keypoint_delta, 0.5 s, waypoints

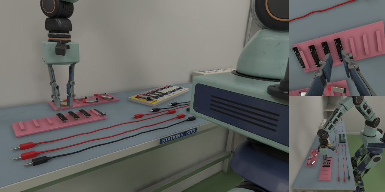R -247 214 667, 1 100 -1, -80 0 -59, 26. Base. Camera 284, 1 27 96, 100 -4 0

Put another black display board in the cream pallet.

R493509494499499498499499499 B500500500
